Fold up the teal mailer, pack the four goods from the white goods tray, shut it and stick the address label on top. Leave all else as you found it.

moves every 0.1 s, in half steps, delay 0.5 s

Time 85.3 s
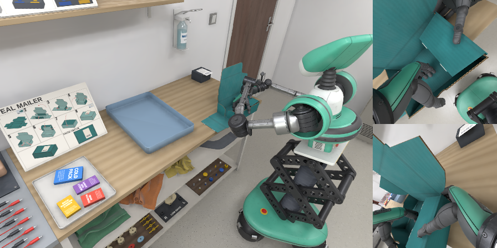C538 R608703591448525418421520557096t525484622i521605625m504606626r488607621l472604602e728695579 L604709555528588462550453427074t515497624i522406625m504409626r487408622l472407608e576679478

Rt469510498 L501442488539512486500r500493500l500494497
L507446493538508478500
L516450500534502475500
Rt470510498 L527460511528498477500
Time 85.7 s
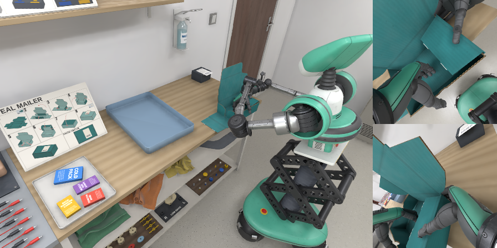C538 R608703591448526418421521557096t523484622i521604625m504606626r488607621l472604602e728695580 L604706555526591466548458423086t515504625i521402626m504403626r487403622l472404606e576679477

Ri501502499 L534472519522496480500
Rt470511498i501503499 L539494526517496484500
L539516528511498491500
L528538521
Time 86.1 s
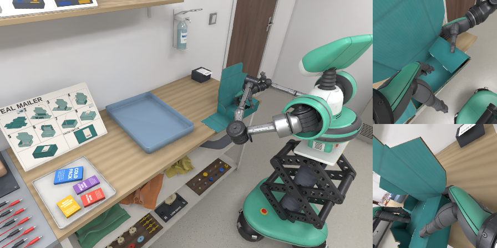C538 R608703591448526418421521557096t521485622i521605625m504606626r488607621l472604602e728695580 L606694553534594490540476411096t516512623i521394624m504394626r487393622l472396603e572680466

Rt470511498i500501500 L515554515502500498500
Ri499499501 L507560511
Rt470511498 L507558509
Rt471511498 L511550513
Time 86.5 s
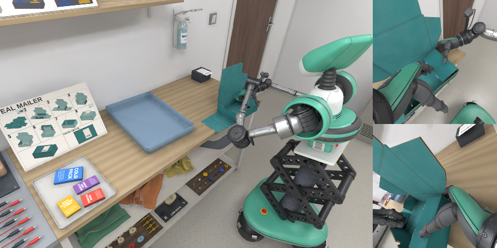C538 R608703591448526418421522557096t522486623i521605624m504606626r488607621l472604602e728695580 L614689557545589504539485409096t516512623i521394624m504394626r487393622l472396602e574684463

L515546515498498496500
L517538514497498492500m499500500e510510501
Rt472511498 L515534511497498488500
L511528509
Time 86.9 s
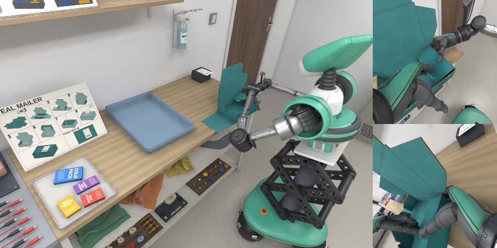C538 R608703591448526418421521557096t520487623i521607624m504606626r488607621l472604602e728695580 L617700560547588506539486409096t516512623i521394624m504394626r487393622l472396602e577689462

Rt473511498i501502499 L507524507498500496500
Rt474511499 L505520506
Rt475511499
Rt476511499 Li501500500
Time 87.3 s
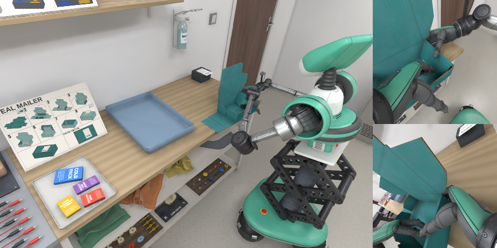C538 R608703591448526418421521557096t520487623i521605625m504606626r488607621l472604602e728695580 L621708562549587506539484409096t516512623i521393624m504394626r487393622l472396602e580692461

Rt474511499i500503499 Lr497500500
R500524504502500504500i500504499
R501510514496502496500t475510499 Li501500500r496500501
R507494527493502489500
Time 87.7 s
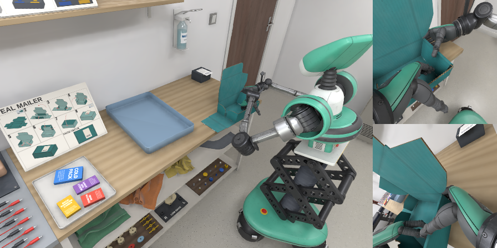C538 R608703591448526419421521557096t521487623i521604625m504606626r488607621l472604602e728694580 L621710563550586508540485409096t516512623i520395624m504394626r490393621l472396602e581693461

R529484547504506496500t477510499i500499501 L502514504493502495500i501500500r495500501
R552480563519510506500 L502514502
R571482563531510511500t487503498 Lr494502501
R572482555537504512500t496503500i500498501m500498500r500497500l500498501 Lr494504502
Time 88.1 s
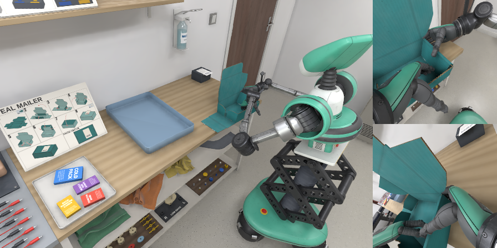C538 R608703591449526418421523557096t520488623i522607624m504606626r488607621l472604602e728694580 L621710563550586508540485409096t516512623i521394624m504394626r490393621l472396602e581694460

R559474526543492510500t513504502i500493501m500492500r500492500l500494503 Lr493504502
R548472497548482501500t516507502i500488501m500489500r500488500l500493504 Lr493505502
R540468476552476497500t510506500i500488500m500489500r500488500 Li501501500r493506502
R537468466554472495500t505505499i500490499m500489500r500488500 Li501502500r492506502
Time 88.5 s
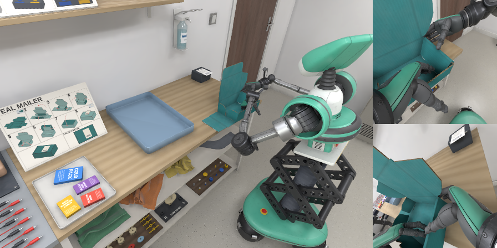C538 R615699599445532423425522563094t503497624i521605625m504606626r488607621l472604602e733690582 L622710564550586508539485409096t516512623i521394624m504393625r491390621l472396602e581694461

R533472465554468495500t502507499i500490499m500488499r500488500l501496502e531454509 Li501503501r492507502
R527474465552466497500t501511500i500488500m500488500r500488500l501491503 Li501505502r491507502
R513482471549462503500t500512500i500487500m500488500r500488500l501491503 Li501507502r491508502
R502490478543458508500t500511500i500489500m500488500r500489500l500490501 Li501505501
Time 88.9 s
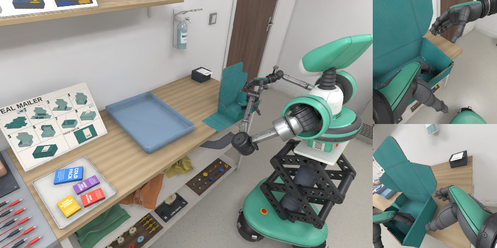C538 R627694603448553433421499561078t512503625i521594626m504597626r488597621l472598606e745684581 L622710564550586508539485409096t515512623i521394624m504393625r490390621l472396602e581694461

R490498485537454510500t500505500i500497500m500499500r500495500l500488500 Lr491509503
R483500488535450513500t500498500i500499500m500499500l499500500 Li500501500
R479502488534448515500t500502500i500499500m500497500r500498500l500499500 Li500502501r491510503
R479504490534448515500t500508498i500495499m500495499l500494500 Li500503501
